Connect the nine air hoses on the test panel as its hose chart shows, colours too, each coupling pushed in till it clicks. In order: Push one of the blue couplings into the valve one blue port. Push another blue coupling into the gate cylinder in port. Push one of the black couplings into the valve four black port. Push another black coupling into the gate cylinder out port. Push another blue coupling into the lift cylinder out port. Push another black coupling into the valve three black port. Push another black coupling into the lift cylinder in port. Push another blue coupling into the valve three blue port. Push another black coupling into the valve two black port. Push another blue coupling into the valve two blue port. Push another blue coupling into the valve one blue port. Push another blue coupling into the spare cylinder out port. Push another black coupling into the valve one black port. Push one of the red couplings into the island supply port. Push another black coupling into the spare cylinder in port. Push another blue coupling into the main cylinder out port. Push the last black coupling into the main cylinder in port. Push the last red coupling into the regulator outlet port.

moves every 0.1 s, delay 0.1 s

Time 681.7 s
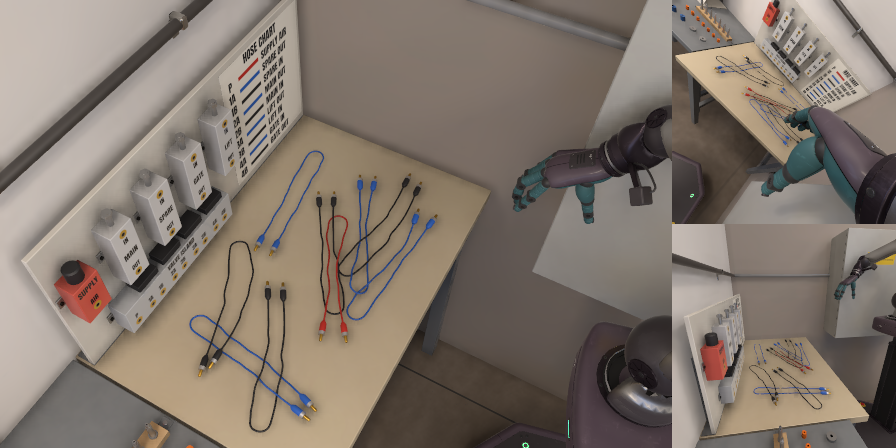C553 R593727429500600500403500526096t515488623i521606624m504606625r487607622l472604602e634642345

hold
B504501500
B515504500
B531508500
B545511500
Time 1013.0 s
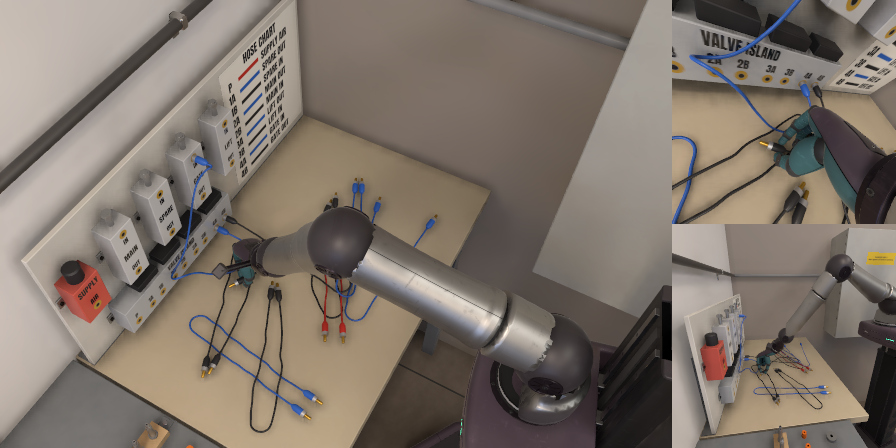C553 R450815450485599493459500591005t514532624i516560625m507543573r490541564l478539559e504693388

Rt502507498i501494498m500500499r500500499l501500498
Rt502509498i501493498m500500497r499500497
Rt502510498i501493498l501501497
Rm500500497r500500497
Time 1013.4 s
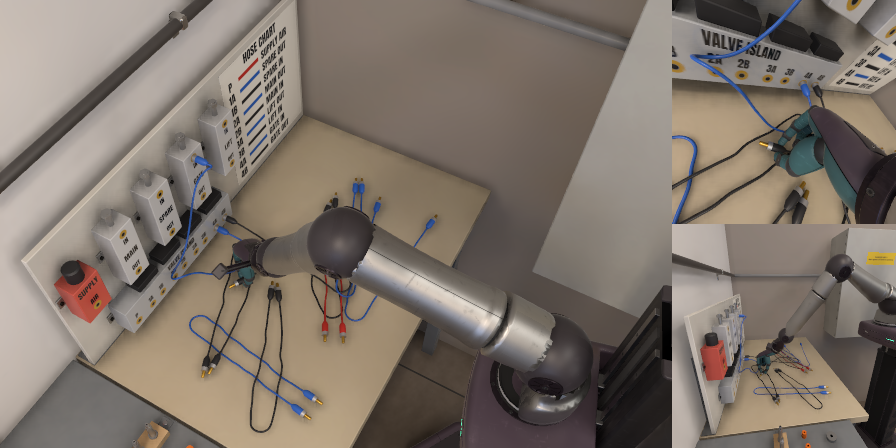C553 R450815449485599493459500591003t513533624i516558625m507543571r490541563l479539557e504693388

Rm500500497r500500497l500500498
Ri501494498m500500497l500500498
Rm500500497r500501497l500500498
hold
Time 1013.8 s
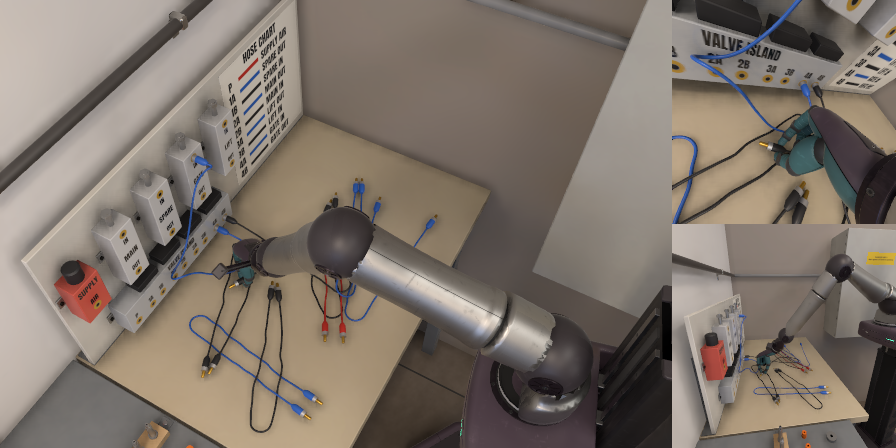C553 R450815449485599492459501591003t513533624i516558625m507543567r490541560l479540554e504693388

Rm500500497r500501497l500501498
hold
hold
Rm500501498r500501499l500501499
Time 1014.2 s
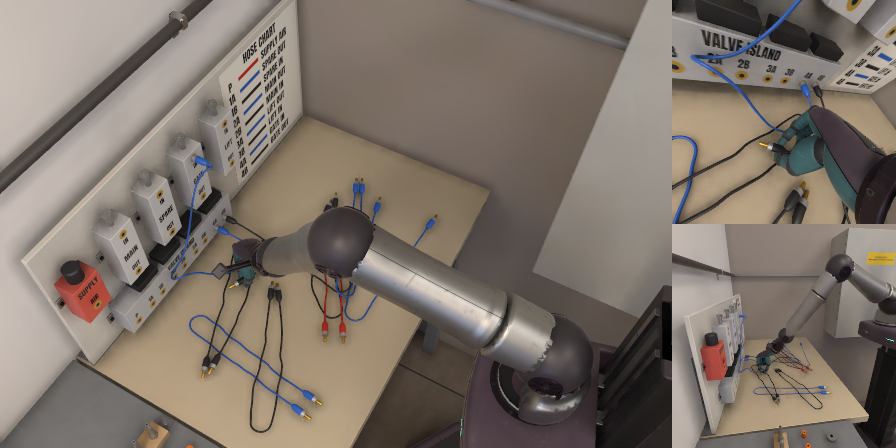C553 R450815449485599492459501591003t513533624i516558625m507544564r490542557l478541552e504693388

hold
hold
hold
hold
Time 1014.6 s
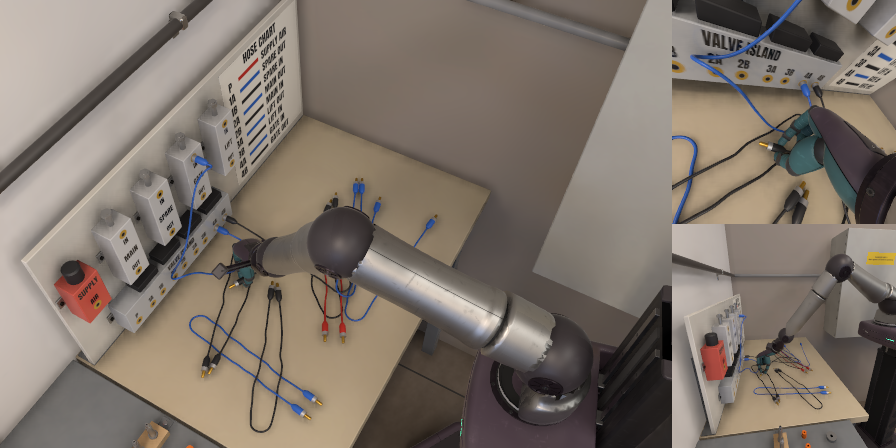C553 R450815449485599492459501591003t513533624i516558625m507545563r490543556l478542551e504693388

hold
hold
hold
hold
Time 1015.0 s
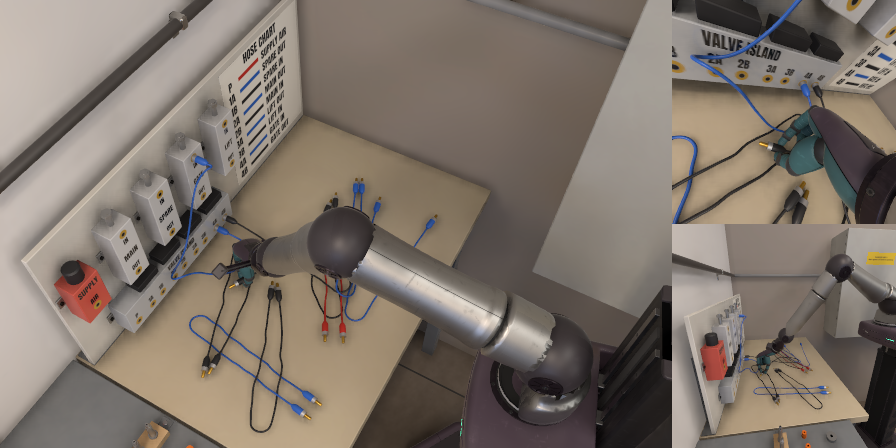C553 R450815449485599492459501591003t513533624i516557625m507545563r490543556l478542551e504693388

hold
hold
hold
hold
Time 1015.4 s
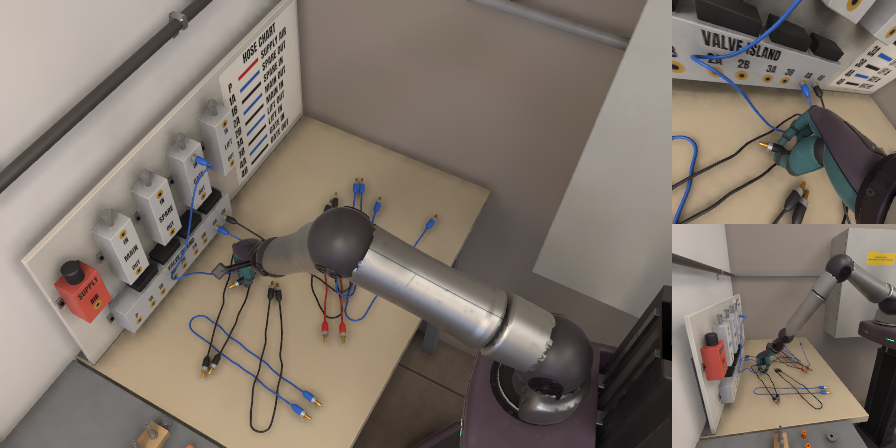C553 R450815449485599492459501591003t513533624i516557625m507545563r490543556l478542551e504693388

hold
hold
hold
hold
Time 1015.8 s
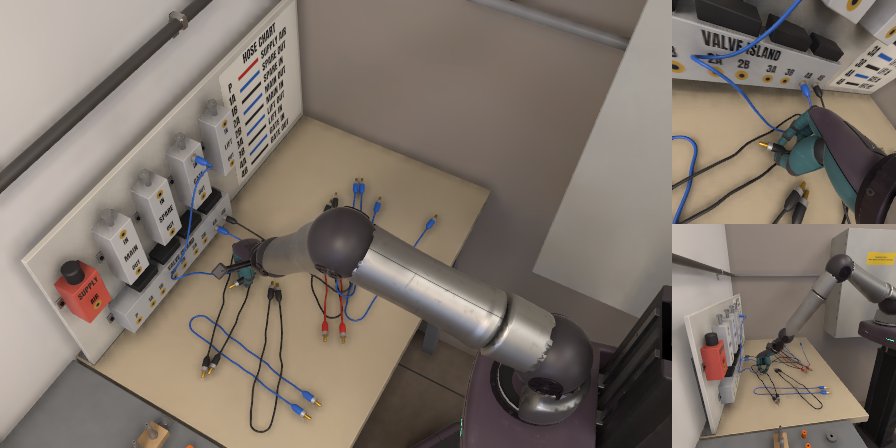C553 R450815449485599492459501591003t513533624i516557625m507545563r490543556l478542551e504693388

hold
hold
hold
hold
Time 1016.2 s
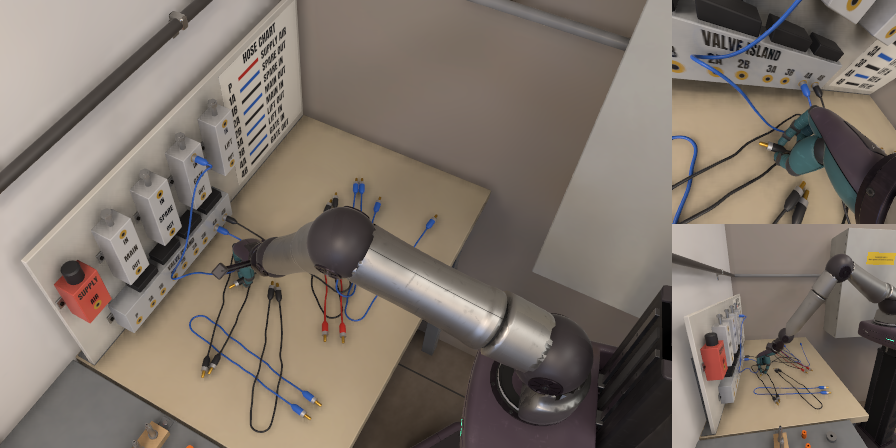C553 R450815449485599492459501591003t513533624i516557625m507545563r490543556l478542551e504693388

hold
hold
hold
hold
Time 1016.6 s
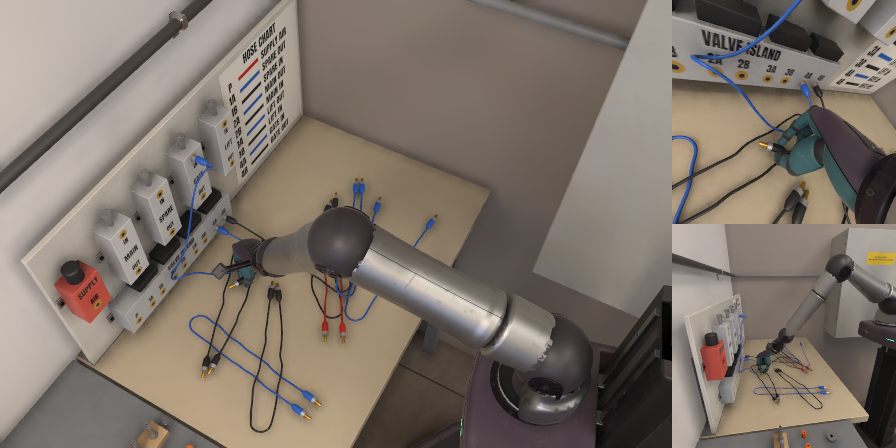C553 R450815449485599492459501591003t513533624i516557625m507545563r490543556l478542551e504693388

hold
hold
hold
hold
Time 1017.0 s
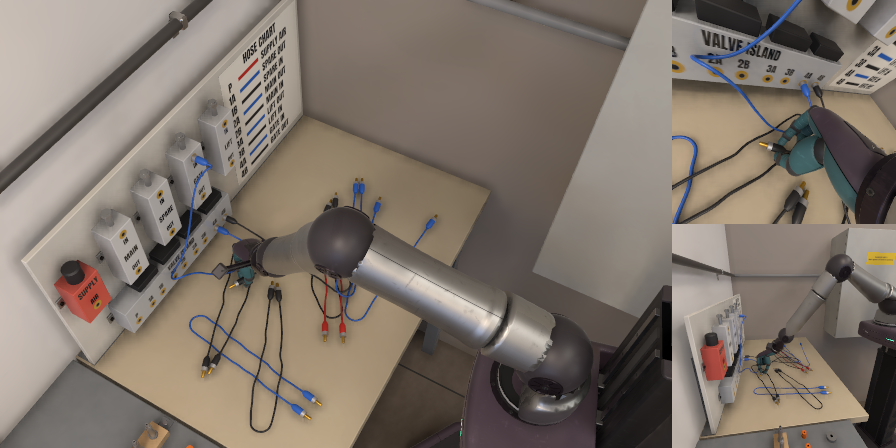C553 R450815449485599492459501591003t513533624i516557625m507545563r490543556l478542551e504693388

hold
hold
hold
hold
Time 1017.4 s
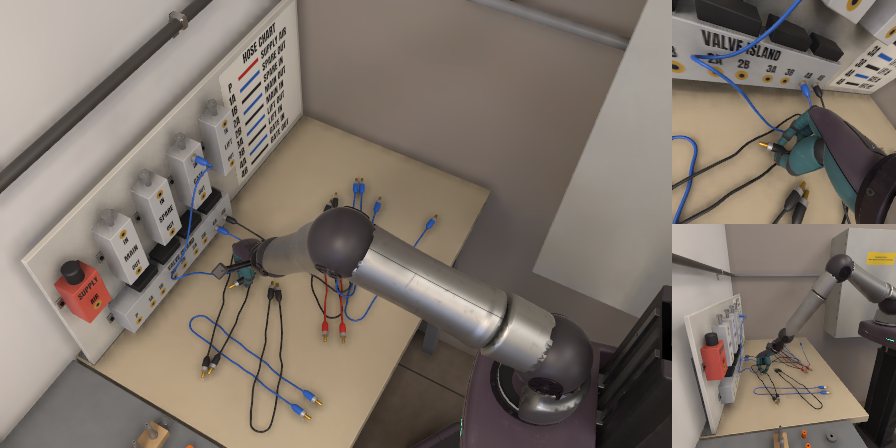C553 R450815449485599492459501591003t513533624i516557625m507545563r490543556l478542551e504693388

hold
hold
hold
hold
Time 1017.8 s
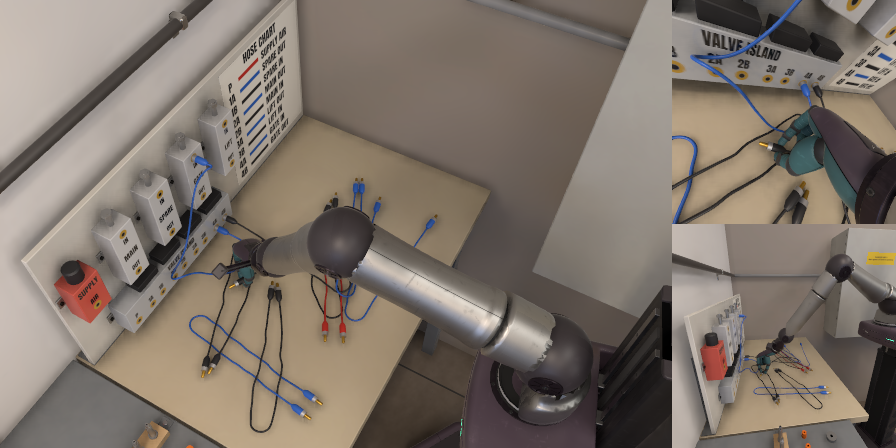C553 R450815449485599492459501591003t513533624i516557625m507545563r490543556l478542551e504693388

hold
hold
hold
hold
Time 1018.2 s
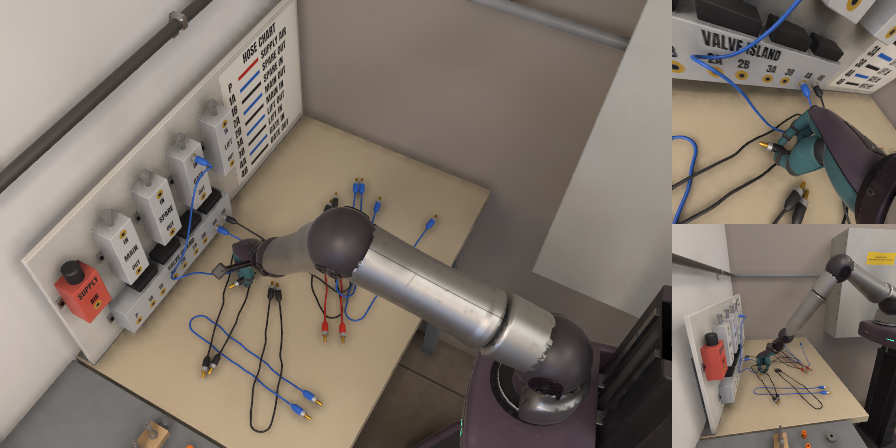C553 R450815449485599492459501591003t513533624i516557625m507545563r490543556l478542551e504693388

hold
hold
hold
hold
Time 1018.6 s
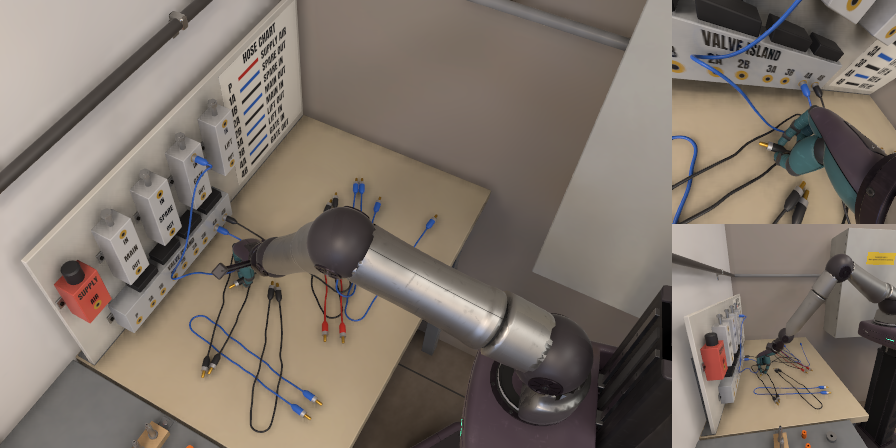C553 R450815449485599492459501591003t513533624i516557625m507545563r490543556l478542551e504693388

R501505500
R501504500t502506499i500497499m500500502r500499502l500499501
R501503500t502501500i500502500m500499504r500498506l501498505
R501503499500499500500t502498500i499505500m500500507r500497507
R500503498500495500500t502498500i499505500m500499506r500499507
R499503496500490501500t502497500l500500502
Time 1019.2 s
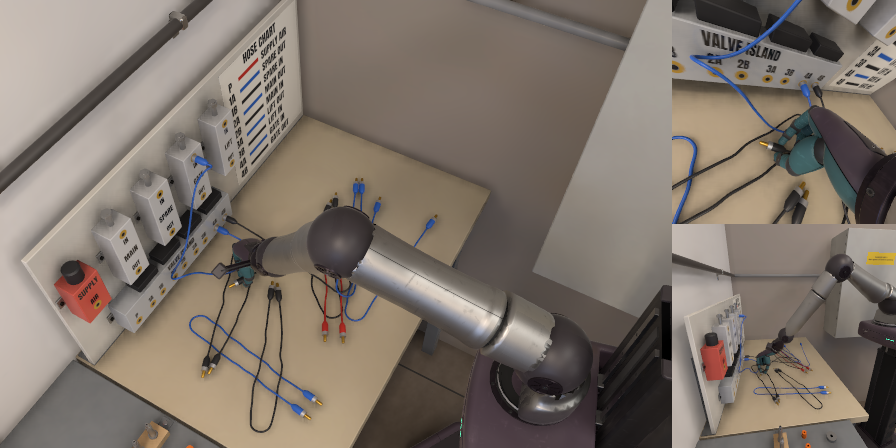C553 R450815449485599492458501591005t513532624i516560625m507544567r490540561l479540555e504693388

R498503495500490501500m499500502r500500502l500500502
R497504494i500501501m499500502r500500502
Rt503497501m500500502l500500502
R498505495t502501500i500499500m500500503l501499502
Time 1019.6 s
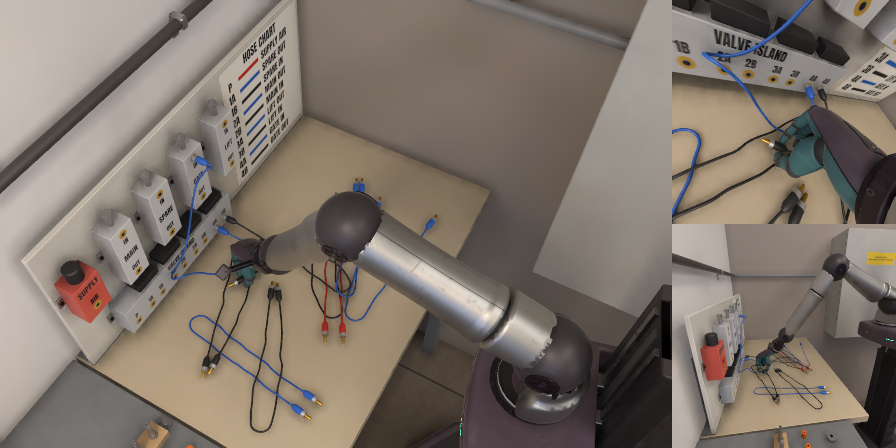C553 R449815449485599491451500587006t514532624i515563625m506543571r490540565l478540558e507692394

Rt501507499i501494498m500501500r500500498l501500499
Rm500500497r500500497l501500497
Rt501505499i500496499
Rt502503500i500500501m500500497r500500497l500500498
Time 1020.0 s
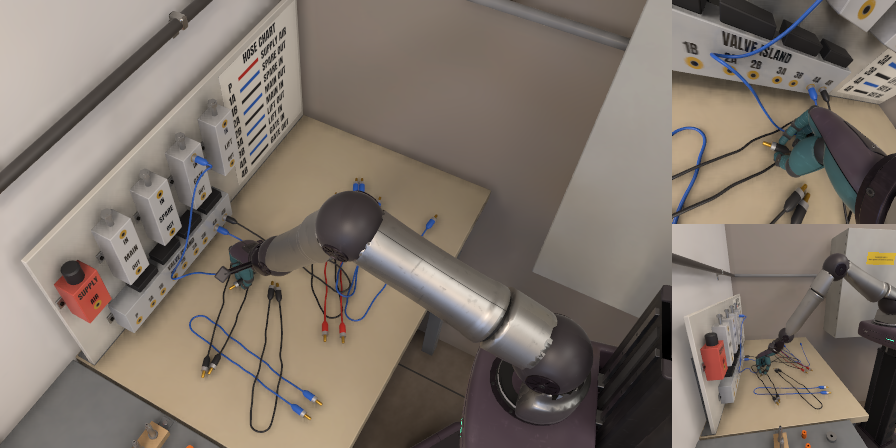C553 R449815448485599491450500587004t514533624i516559624m506544571r490540565l479540557e507692394

Rt502502500i500501500m500500498r500500497l500501498
Rr500501498
Rm500500501l500500501
Rt502501500r499501501
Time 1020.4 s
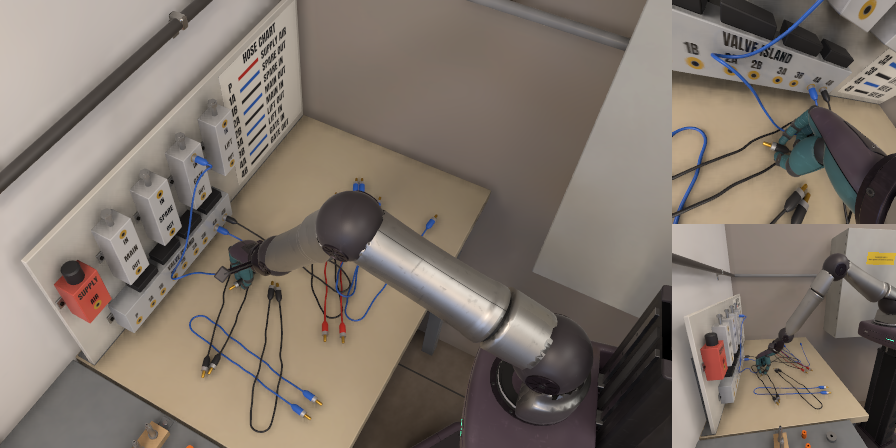C553 R449815448485599491450501586004t513533624i516560624m506544569r491540561l479540555e507692394

R501505499t502503500i500499500m500500502l500499502
R502505499t502507499i500494499m499500500l501500500
R503505499i501493499m500500497r500501497l500500498
Rt502508498
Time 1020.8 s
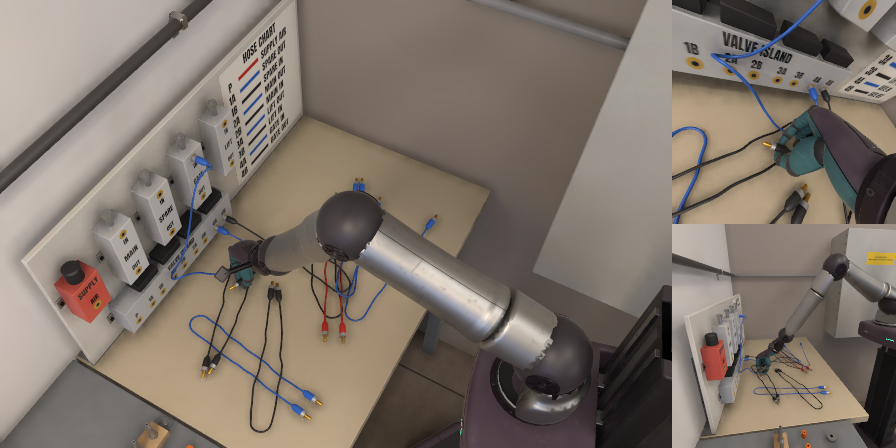C553 R449815448486599491450501586003t513533624i516560624m506544570r490541562l479540556e507692394

Rm500500497l500500498
Rt502508498i501494498m500500497r500501497l501501498
R502506500500500501500m500500497l501501498
R503506501497501506500r500501497l500501498
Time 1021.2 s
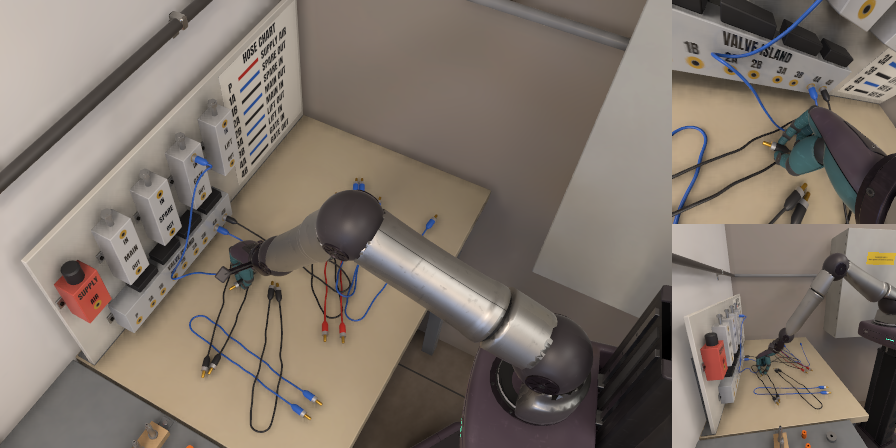C553 R449815448485598491450501586002t514534624i516559625m506544566r490542559l479540554e507691394

R505505501494502512500m500501498
R506505501491505517500
R506506501490507521500
R505506501489509523500
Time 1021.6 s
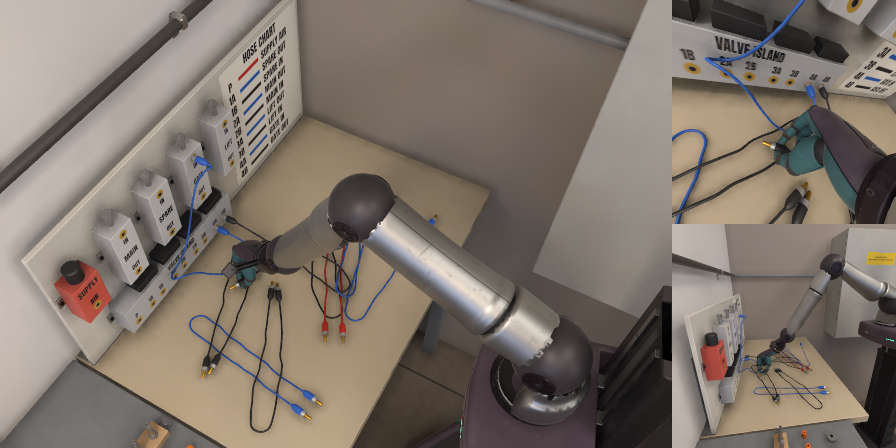C553 R450815448477596487451501587002t515535624i516559625m506545563r490543556l478541552e512690404

R504506500489510523500
R503506499490511524500
R502506498491512523500
R502506498492512523500
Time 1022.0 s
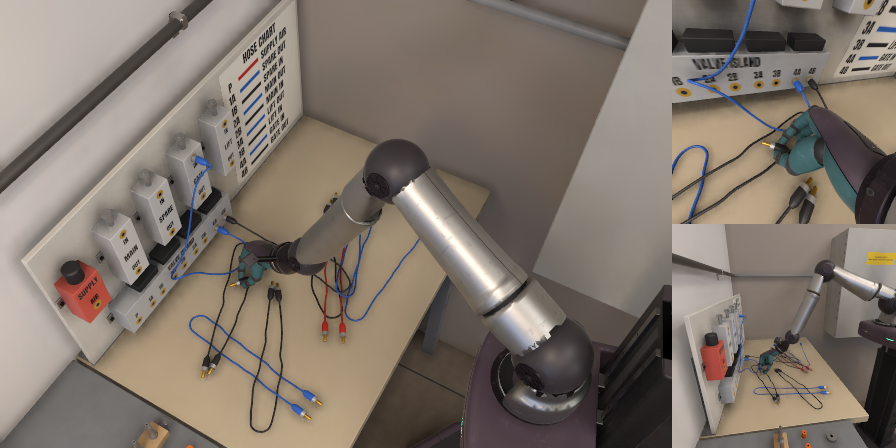C553 R451815448455587480460501592002t515535624i516559625m506545563r490543556l478541552e525694422

R503506497493513523500
R503506497494513522500
R503505497495513519500
R502504497497509513500
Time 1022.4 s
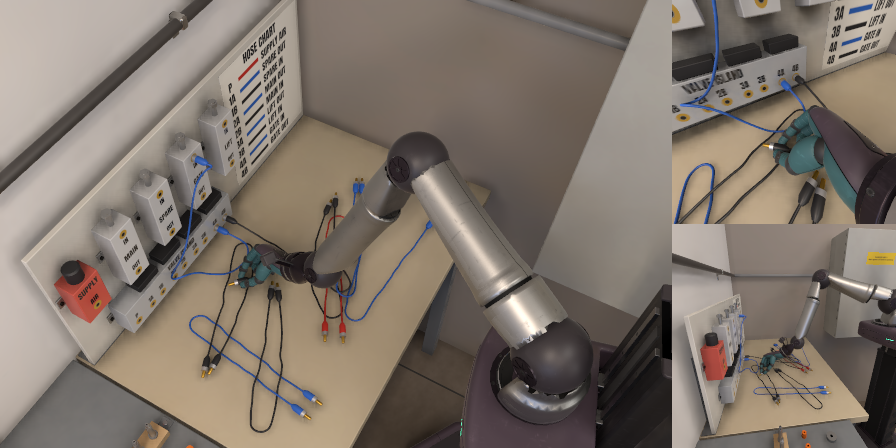C553 R451815448433572481472500596001t517536624i516559625m506545563r490543556l478541552e534702433

R501503497498506508500
hold
hold
hold
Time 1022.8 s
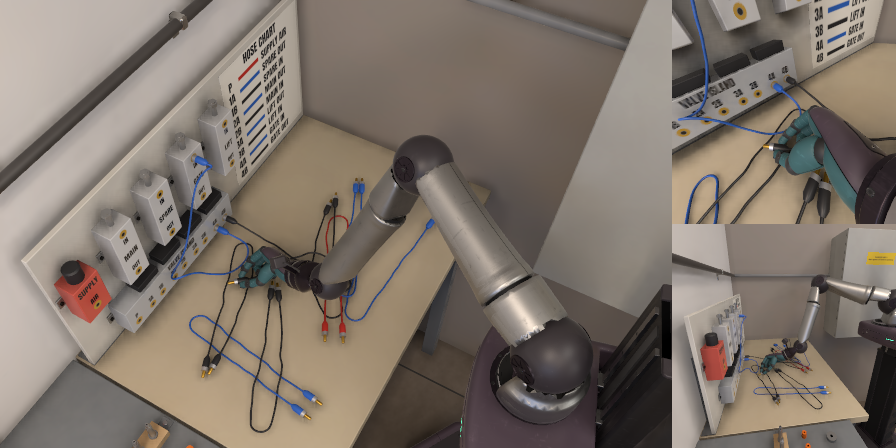C553 R451815449425564485480500598002t516535624i516559625m506545563r490543556l478541551e537707436

hold
hold
hold
hold
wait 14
